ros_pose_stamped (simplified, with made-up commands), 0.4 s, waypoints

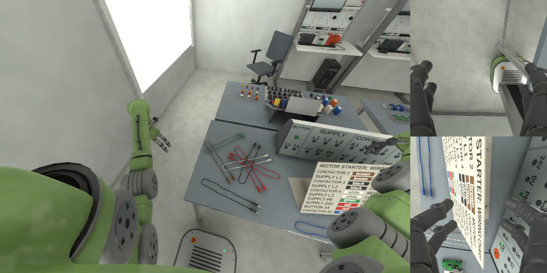R 552 -597 1161, 0 0 -100, 98 21 0, 70, tips 18 -43 147, 18 43 147, -18 43 147, -18 -42 147. L 474 398 1036, 0 0 -100, -1 -100 0, 126, tips 18 74 147, 18 -74 147, -18 -74 147, -18 74 147. Base. Head 14 50. Camera 109 18 1650, 62 16 -77, 25 -97 0
right_pose: {position: {x: 0.5517, y: -0.5969, z: 1.1611}, orientation: {x: -0.629, y: -0.777, z: 0.001, w: 0.000}}
right_gripper: {position: 0.0697}
right_thumb: {thumb_x: 0.0184, thumb_y: -0.0431, thumb_z: 0.1468}
right_index: {index_x: 0.0184, index_y: 0.0426, index_z: 0.1467}
right_middle: {middle_x: -0.0184, middle_y: 0.0426, middle_z: 0.1467}
right_ring: {ring_x: -0.0184, ring_y: -0.0425, ring_z: 0.1468}
left_pose: {position: {x: 0.4740, y: 0.3984, z: 1.0357}, orientation: {x: -1.000, y: 0.005, z: 0.001, w: 0.001}}
left_gripper: {position: 0.1261}
left_thumb: {thumb_x: 0.0184, thumb_y: 0.0740, thumb_z: 0.1466}
left_index: {index_x: 0.0184, index_y: -0.0741, index_z: 0.1465}
left_middle: {middle_x: -0.0184, middle_y: -0.0741, middle_z: 0.1465}
left_ring: {ring_x: -0.0184, ring_y: 0.0741, ring_z: 0.1465}
base: {forward: 0.0000, left: 0.0000, turn_left: 0.000}
head: {pan: 0.252, tilt: 0.875}

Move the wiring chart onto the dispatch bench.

right_pose: {position: {x: 0.5522, y: -0.5947, z: 1.0910}, orientation: {x: -0.629, y: -0.777, z: 0.001, w: 0.000}}
right_gripper: {position: 0.0709}
right_thumb: {thumb_x: 0.0184, thumb_y: -0.0430, thumb_z: 0.1468}
right_index: {index_x: 0.0184, index_y: 0.0428, index_z: 0.1468}
right_middle: {middle_x: -0.0184, middle_y: 0.0428, middle_z: 0.1468}
right_ring: {ring_x: -0.0184, ring_y: -0.0428, ring_z: 0.1468}
left_pose: {position: {x: 0.4741, y: 0.3985, z: 1.0352}, orientation: {x: -1.000, y: 0.005, z: 0.001, w: 0.001}}
base: {forward: 0.0000, left: -0.0002, turn_left: 0.000}
